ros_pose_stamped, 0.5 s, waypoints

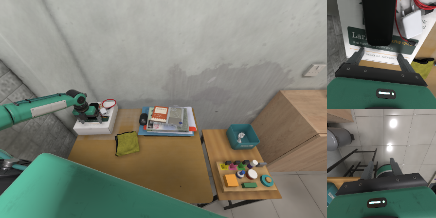R 376 -694 118, 1 1 -100, -89 -46 -1, 50. L 469 600 92, 0 0 -100, 33 -95 -1, 100. Base. Head 17 49. Camera 129 23 778, 63 19 -75, 29 -96 0
right_pose: {position: {x: 0.3762, y: -0.6942, z: 0.1180}, orientation: {x: -0.854, y: 0.520, z: -0.001, w: 0.005}}
right_gripper: {position: 0.0500}
left_pose: {position: {x: 0.4691, y: 0.6004, z: 0.0916}, orientation: {x: -0.986, y: -0.166, z: 0.001, w: 0.003}}
left_gripper: {position: 0.0996}
base: {forward: 0.0000, left: 0.0000, turn_left: 0.000}
head: {pan: 0.299, tilt: 0.850}

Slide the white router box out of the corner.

right_pose: {position: {x: 0.3765, y: -0.6952, z: 0.1170}, orientation: {x: -0.855, y: 0.519, z: -0.003, w: 0.007}}
left_pose: {position: {x: 0.4402, y: 0.5903, z: 0.0784}, orientation: {x: -0.988, y: -0.155, z: -0.002, w: 0.003}}
base: {forward: 0.0000, left: 0.0001, turn_left: 0.000}
head: {pan: 0.297, tilt: 0.850}
